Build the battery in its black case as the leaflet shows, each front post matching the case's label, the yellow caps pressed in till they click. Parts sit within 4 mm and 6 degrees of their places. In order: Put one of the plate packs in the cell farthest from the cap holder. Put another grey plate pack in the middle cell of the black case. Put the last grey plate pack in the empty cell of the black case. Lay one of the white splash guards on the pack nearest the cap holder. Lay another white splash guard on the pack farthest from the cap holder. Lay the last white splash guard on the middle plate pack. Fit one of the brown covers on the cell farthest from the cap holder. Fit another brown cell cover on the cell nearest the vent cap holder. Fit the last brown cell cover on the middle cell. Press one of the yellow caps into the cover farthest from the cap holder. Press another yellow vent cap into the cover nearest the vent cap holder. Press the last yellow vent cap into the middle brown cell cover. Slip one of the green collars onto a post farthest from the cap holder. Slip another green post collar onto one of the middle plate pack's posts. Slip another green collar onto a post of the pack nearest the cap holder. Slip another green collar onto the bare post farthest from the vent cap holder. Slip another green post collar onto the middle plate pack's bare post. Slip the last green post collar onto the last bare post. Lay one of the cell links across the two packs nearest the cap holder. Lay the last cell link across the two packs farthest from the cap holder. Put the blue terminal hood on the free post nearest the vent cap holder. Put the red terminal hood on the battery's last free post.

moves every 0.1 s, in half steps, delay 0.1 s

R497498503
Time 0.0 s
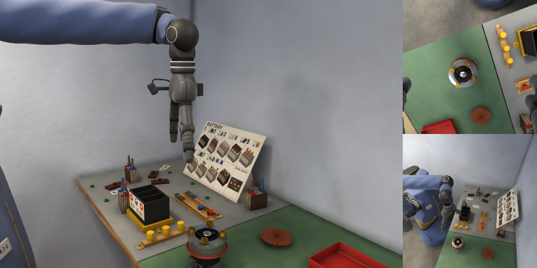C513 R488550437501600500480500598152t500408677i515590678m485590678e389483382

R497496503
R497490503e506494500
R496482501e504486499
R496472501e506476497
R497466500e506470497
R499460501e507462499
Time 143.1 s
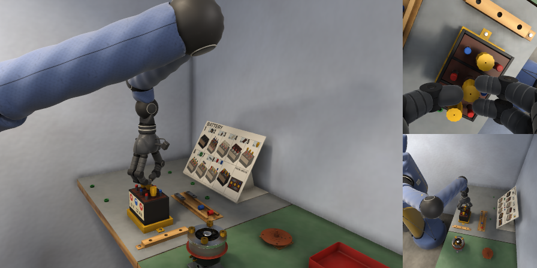C513 R453602502500600498449499414012t500481658i515515661m485514660e493480409

R499500501
R499504501
R499506501
R497508500
R497508500
R497508500
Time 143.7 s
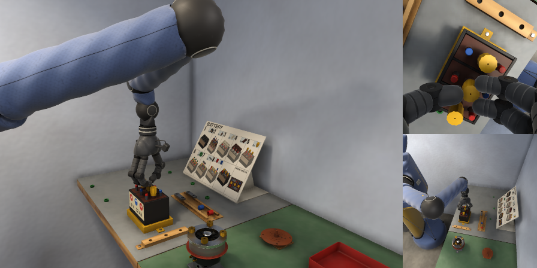C513 R454604502500600498449499414012t500481658i515515661m485514660e493481410

R497504500t500504499i500494496
hold
hold
R497498500t500507497i500491495m500493496
R497502500t500512494i500487492m500489494
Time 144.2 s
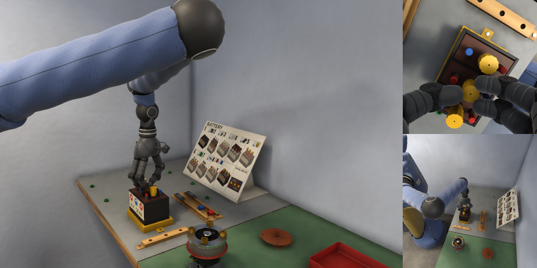C513 R454605502500600498449499414012t500481658i515515660m485514660e493482410

R497506500t500513493i500486491m500488493
R497512500t500514493i500485491m500487493
R497518500t500516492i500484490m500485492
R499522499t500519489i500483491m500484491
R499526499m500483491
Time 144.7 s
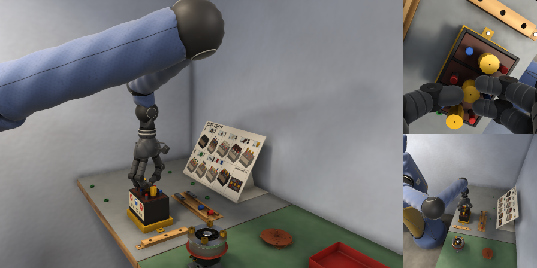C513 R454606502500600499449499414011t500481657i515516660m485514660e494483410

R497528497t500519489i500482490e504512504
hold
hold
hold
R499512496
R499498496
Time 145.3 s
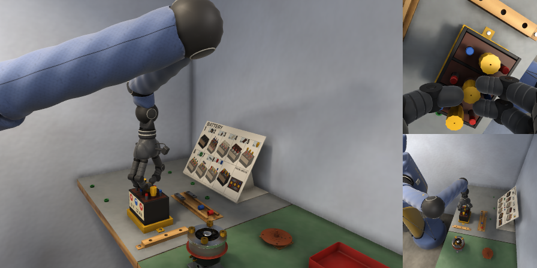C513 R453606502500600499449499414011t500481656i515516659m485515659e494483411

R497490497
R497484497
R496484499
R496488499
hold
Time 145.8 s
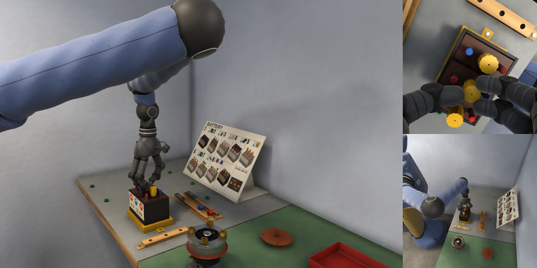C513 R454605502500600498449499414011t500482657i515516661m485515660e493482410

Rt500516491i500483490m500485491
Rt500511495i500488494m500489494
R497506500t500504498i500496498m500496498
R497512500t500499500i500501500m500501500
R497510500t500498500i500502500m500502500
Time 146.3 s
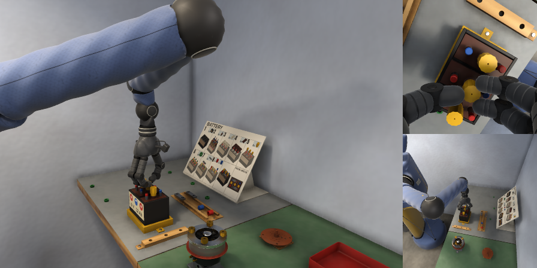C513 R454605502500600499449499414011t500482657i515516661m485514661e493482410

Rt500496500i500504500m500504500
Rt500495500i500505500m500505500
R497496500t500488502i500511499m500513499
R496484501t500493501i500508499m500510499
R489472506500498500500m500506500
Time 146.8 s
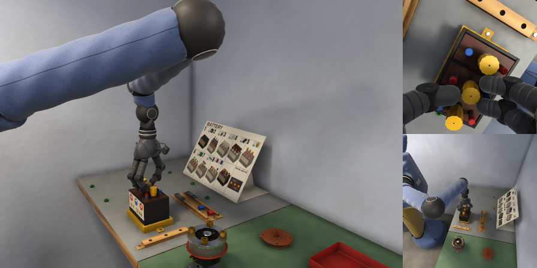C513 R454606502500600498449499414028t500473658i515524661m485523660e493482410

R471468517500492500500e490478518
R452472530500486500500
R429490547500482500500
R413510557500478500500e485494593
R406534561500474500500e484502607
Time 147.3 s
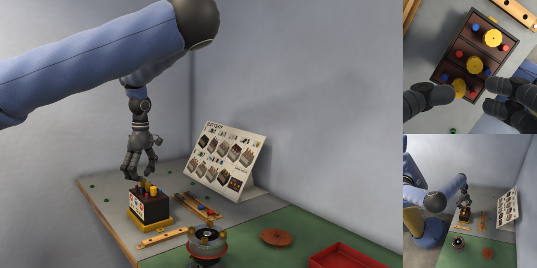C513 R445601508500600499456499410034t500471658i515527660m485527660e491477419

R409548558503474500500e482516610
R410560557503476500500e482530613
R412564555501476501500e479538613
R410564557501476501500e473542613
R413562557503476500500e469544609
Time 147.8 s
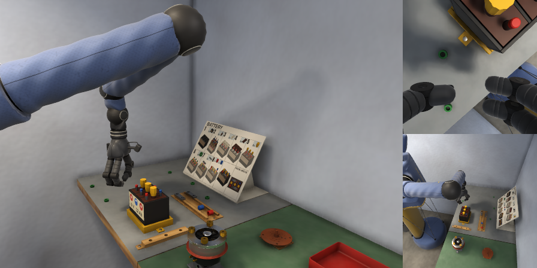C513 R422614523501600499478499403034t500471658i515527660m485527660e484481451

R419560551503478500500e468544599
R429552544501480501500e471540582
R450536532501486501500e478528555
R467522521503492500500
R484508510503496500500
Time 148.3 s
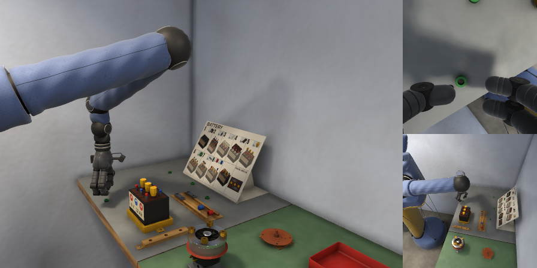C513 R403628536501600499496499400034t500471658i515527660m485527660e475490476

hold
hold
hold
R496508504t500505501i500496500m500495500
R496520507t500506501i500495500
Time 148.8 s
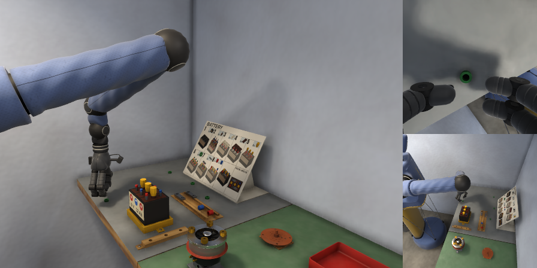C513 R401630537500600500498500400033t500471658i515527660m485527660e474491479

R497528506t500505500i500495500m500495500
R497530503t500503500i500495500m500495500
R497526500t500502500i500495500m500495500
R497518500t500502500i500495500m500495500
R497508500t500503500i500495500m500495500
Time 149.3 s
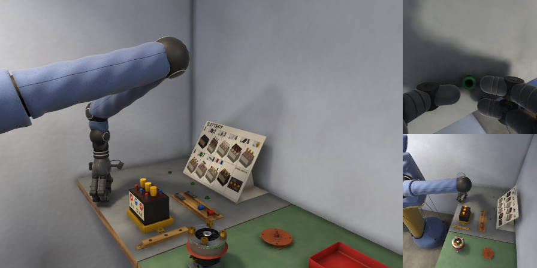C513 R401636539500600500498500400020t500477659i515520660m485520660e474496481

Rt500504500i500495500m500495500
Rt500504500i500495500m500495500
Rt500504500i500495500m500495500
Rt500504500i500495500m500495500
Rt500500499i500500499m500494499
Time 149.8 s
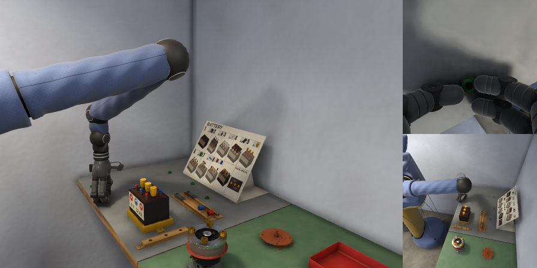C513 R401638539500600500498500400009t500482659i515514661m485513660e474497481

Rt500502498i500498498m500499499
Rt500503497i500496497m500500498
R497496500
R497494500t500504498m500499499
R497488500m500499500
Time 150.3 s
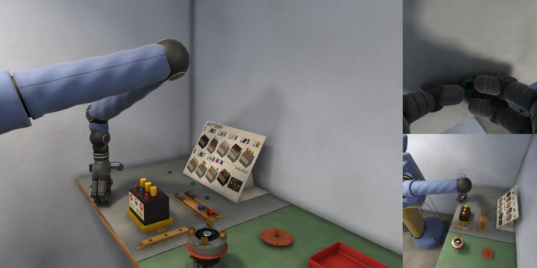C513 R401637539500600500498500400007t500482659i515514660m485509658e474497481

R497480500
R497474500
R497472500
R497480500
hold
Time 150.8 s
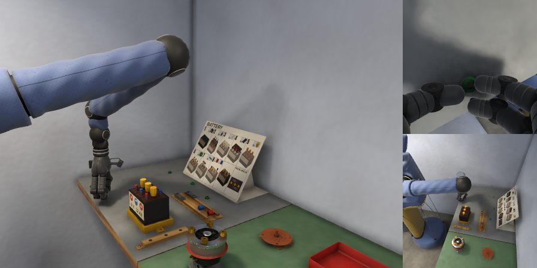C513 R400633539500600500498500400007t500482659i515515660m485508659e474494480

hold
hold
hold
R507490490500496500500e509490483
R521478479500492500500
R543458461500486500500
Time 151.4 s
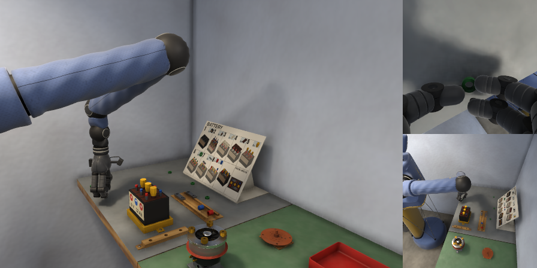C513 R401632538500600500499500400007t500482659i515515660m485508659e474493479

R562442446500480500500
R576430435500476500500e545452380
R582426429499472501500e541448368
R582424426499470501500e536454362
R583428428499470499500e532462360
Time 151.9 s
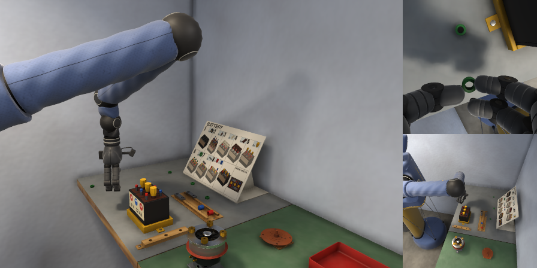C513 R418617524500600501517501401007t500482659i515515660m485508659e484481453

R579442432499474499500e526478372
R572458439497476500500e520486386
R553476457497482500500
R531490472499488499500
R511498489
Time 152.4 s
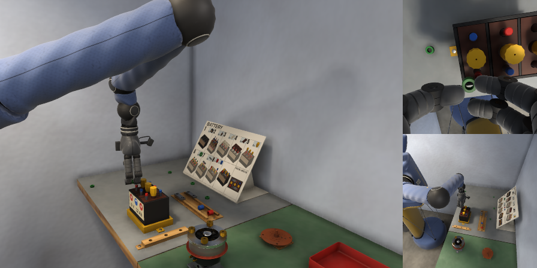C513 R438604507499600501539501408007t500482659i515515660m485508659e489475422

hold
hold
hold
R497500500
R497502500
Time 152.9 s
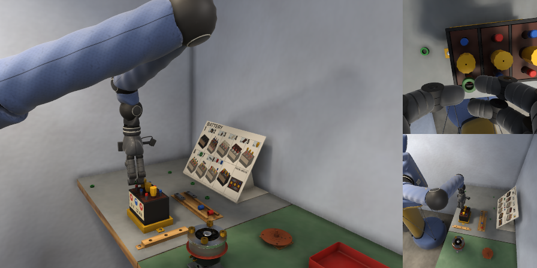C513 R440604506500600501541500409007t500482659i515515660m485508659e490475420

R497506500
R497508500
R497506500
R500502500
hold
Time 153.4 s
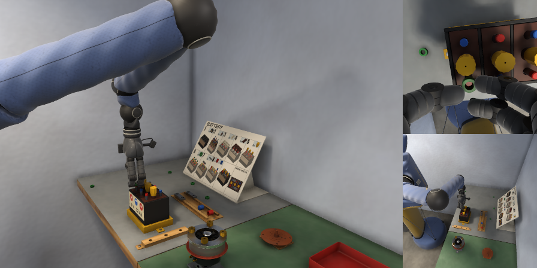C513 R440606506500600500541500409007t500482659i515515660m485508659e490477421

R500498500
R497500500
R497502500
R496504499
R497504500
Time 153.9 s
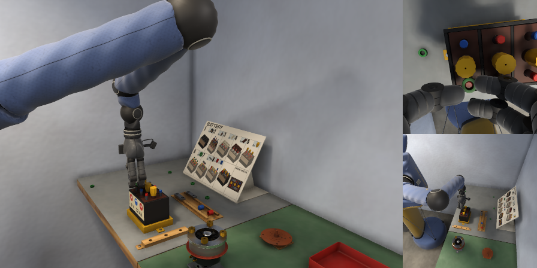C513 R440607506500600500541500409007t500482659i515515660m485508659e490477421

R497502500
hold
hold
Rt500502499i500497499
Rt500500499i500499500
Rt500498500i500502500m500502500
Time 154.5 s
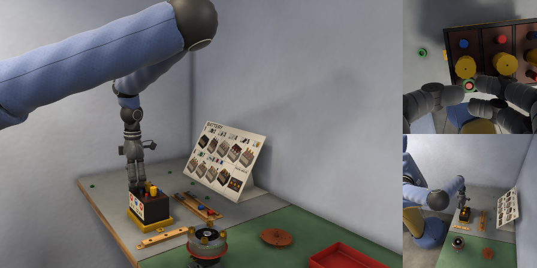C513 R440608506500600500541500409007t500482659i515515660m485508659e491478421

Rt500497500i500503500m500503500
Rt500496500i500505500m500506500
Rt500489500i500512500m500516501
Rt500492500m500515501
Rm500512501
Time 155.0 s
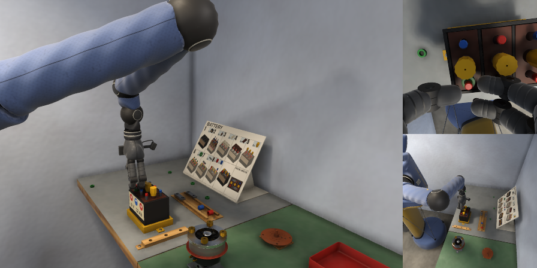C513 R440608506500600500541500409018t500477659i515520661m485515659e491478421

hold
Ri500502500
Ri500502500
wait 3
R497494500
R497486500
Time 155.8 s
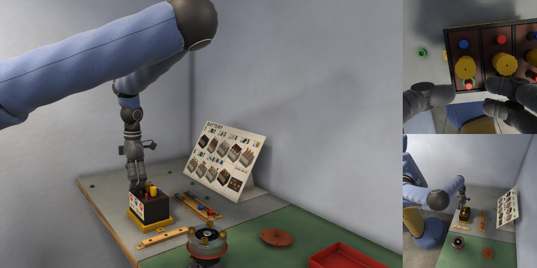C513 R440608506500600500541500409033t500471659i515527660m485527660e491478421

R500474506
R508462517i500499500
R522460540e490480510
R537470567e488484531
R551488590e491498551
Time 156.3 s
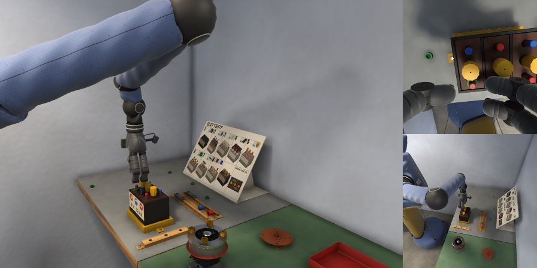C513 R444601512500600501541500409033t500471659i515527660m485527660e488473423

R561510600500502500500e494514565
R564528603e493522573
R562540601
R561544603
R561548603
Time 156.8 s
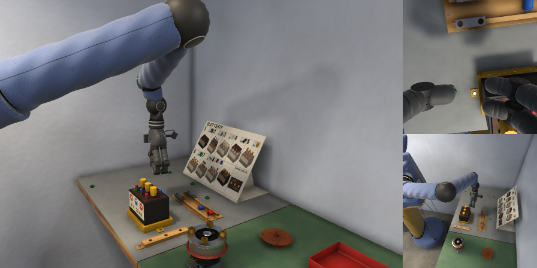C513 R458605535499600499540500408033t500471659i515527660m485527660e486476439

R561550603503502497500e485542587
R562550601
R562548601
R562548601
R558546600e473568593
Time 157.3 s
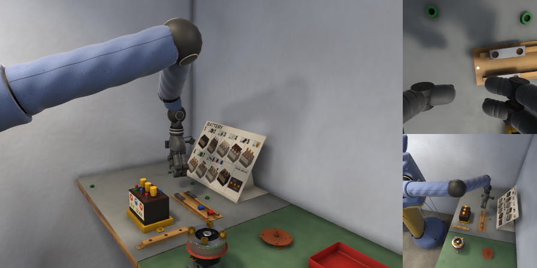C513 R475618562499600499539500408033t500471659i515527660m485527660e482487462

R554542593e475578586
R543534573e476566570
R530524548501502496500e480546551
R514512526e485526531
R501502510
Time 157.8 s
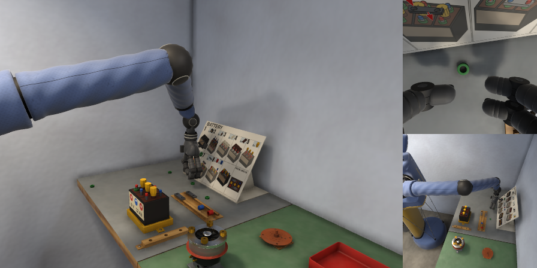C513 R488628583499600499539500408033t500471659i515527660m485527660e475501481

hold
hold
hold
hold
hold
hold
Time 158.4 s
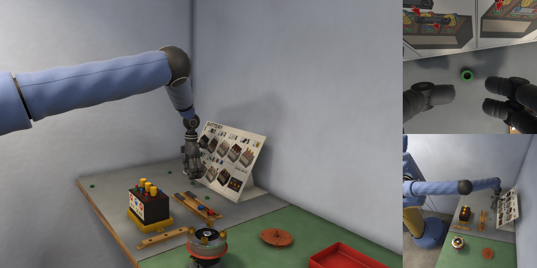C513 R489629585500600500539500408033t500471659i515527660m485527660e475502482

R497498500
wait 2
R496496499
R496498499t500504500i500496500m500496500
R496506501t500505500i500495500m500495500
R496518504i500495500
R496528504t500503500i500495500m500495500
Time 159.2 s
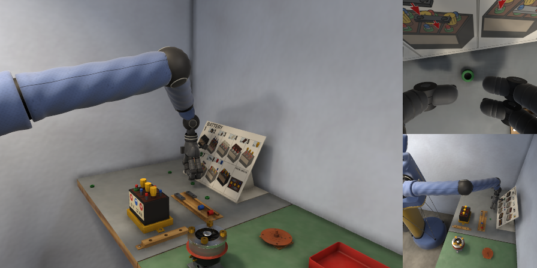C513 R488630585500600500539500408026t500475659i515523660m485523660e475502482

R497532503t500503500i500495500m500495500
R499524501t500503500i500495500m500495500
R499516499t500503499i500495500m500495500
R497506500t500504499i500495500m500495500
Rt500504500i500495500m500495500
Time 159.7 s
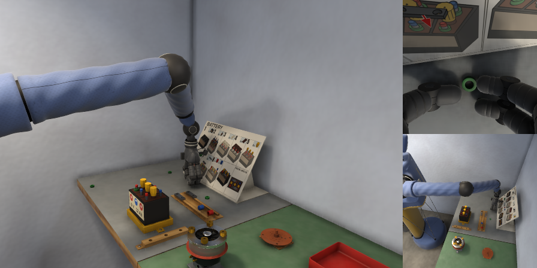C513 R488638585500600500539500408013t500480658i515516660m485516660e474507484

R497496500t500504500i500495500m500495500
Rt500499500i500499500m500495500
Rm500495501
Ri500501499m500495500
Rt500503499i500498499m500500499
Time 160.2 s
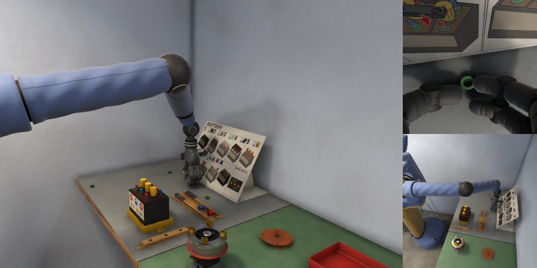C513 R488638585501600500539500408008t500481658i515513660m485509660e474507484

Rt500505499i500496499m500500499
Rt500506500i500495500m500499500
R497492500t500501500i500501500m500499500
R497486500t500502499i500499499m500497499
R497478500t500504500i500496500m500499500
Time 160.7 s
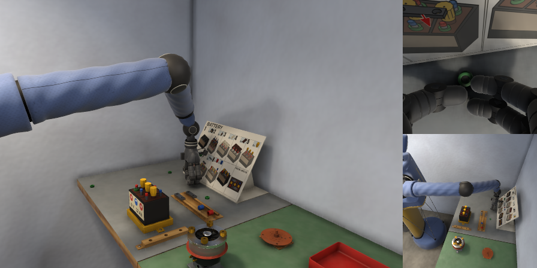C513 R488637585500600500539500408002t500485658i515511660m485508660e474507484

R496474499t500505501i500496501
R496472499t500504501i500497501m500500501
R499480499t500499500i500501500
R499490499t500501499i500498499m500498499
Rt500502499m500497499
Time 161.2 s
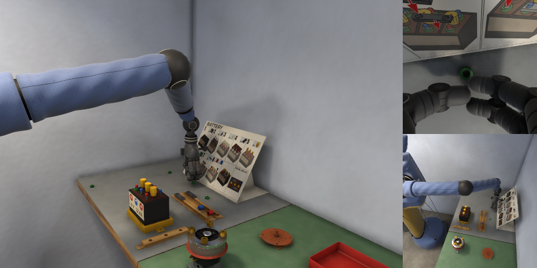C513 R488632585501600500539500408000t500489658i515508660m485506660e474504483

Rt500503499i500497499
Rm500499499
R497494500t500496500i500504500m500505500
R497492500t500488501i500514501m500515501
R497490497t500482501i500520501m500521501
R497490497t500485501i500517501
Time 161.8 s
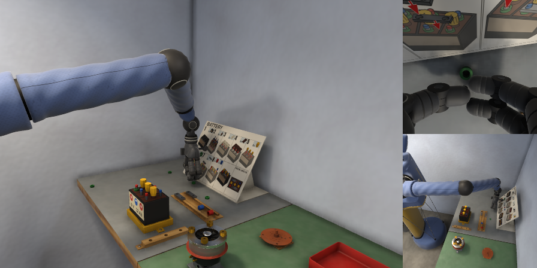C513 R488632585501600500539500408000t500487658i515510659m485510659e474504483

R497490497
R499492499m500504500
R499492499
R497492497
R497492497
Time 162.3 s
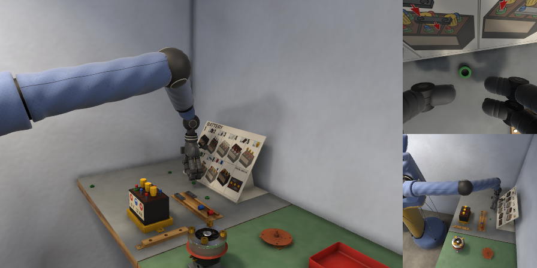C513 R489630585501600500539500408032t500472659i515526660m485527660e475503482

R497492497
hold
hold
hold
R501508507t500507500i500495500m500495500
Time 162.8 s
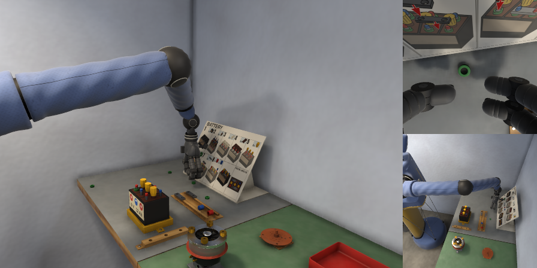C513 R489629585501600500539500408033t500472659i515527660m485527660e475502482

R504518516
R504528516t500506500i500495500m500495500
R503530511t500503500i500495500m500495500
R500526503t500502500i500495500m500495500
R499518499t500502500i500495500m500495500
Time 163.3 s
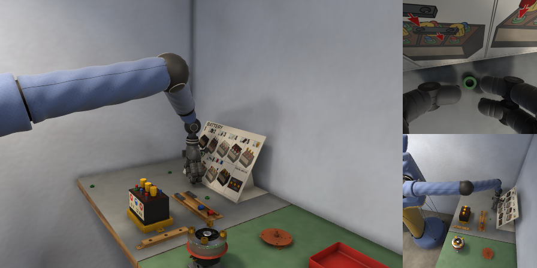C513 R490636588500600500539500408019t500479659i515520660m485520660e473507486

R496506499t500503500i500495500m500495500
Rt500504500i500495500m500495500
R497496500t500504500i500495500m500495500
Rt500504500i500495500m500495500
Rt500499499i500499499m500495500
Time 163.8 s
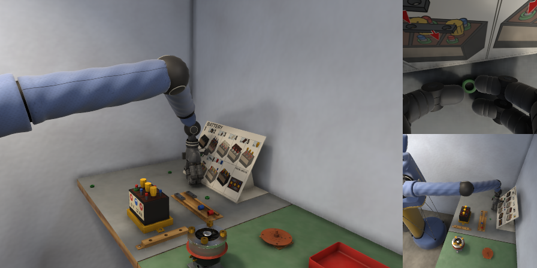C513 R490638587500600500539500408009t500482660i515515661m485513660e473508486

Rm500495500
Rt500502498i500497498m500500499
R497494500t500505498i500497499m500500499
R497486500i500496499m500500499
R497478500
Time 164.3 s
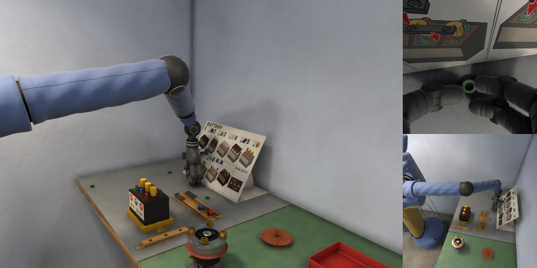C513 R490637588500600500539500408007t500482659i515515661m485510659e473508486

R497472500
R496470499i500495497
R497480497
hold
R497498500
